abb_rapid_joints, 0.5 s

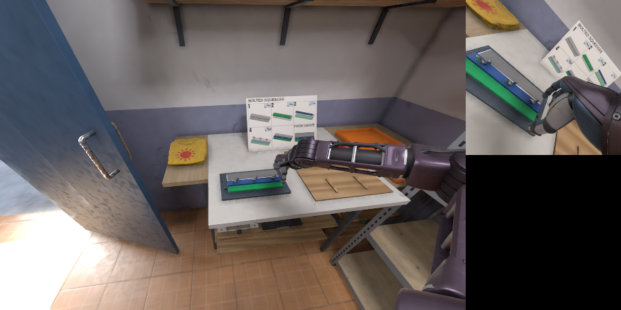R joints 110 60 -122 110 59 -52 65, 532 -249 125, 1 -1 -100, 100 -3 1, 35, tips 13 7 105, 13 73 105, 5 36 63, -8 34 55, -18 33 50. Torso joints 669. Base. Camera 136 -15 552, 78 -11 -62, -14 -99 0
MoveAbsJ [110.1,60.2,-122.0,110.2,58.9,-52.3,65.1], vmax, fine, tool0;
g_MoveTo 35.1;
Set_thumb [12.9,6.8,104.7];
Set_index [13.1,72.5,104.9];
Set_middle [5.5,36.3,62.7];
Set_ring [-8.2,33.6,55.4];
Set_little [-18.2,33.0,50.0];
Set_torso [669.0];
Set_base [0.0,0.0,0.0];

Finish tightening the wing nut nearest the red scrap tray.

MoveAbsJ [115.6,65.2,-123.1,120.8,59.4,-57.6,66.7], vmax, fine, tool0;
g_MoveTo 35.2;
Set_thumb [12.6,6.2,104.9];
Set_middle [5.5,36.3,62.8];
Set_ring [-8.2,33.6,56.0];
Set_little [-18.1,33.0,50.1];
Set_torso [667.9];
Set_base [-0.1,0.0,0.0];
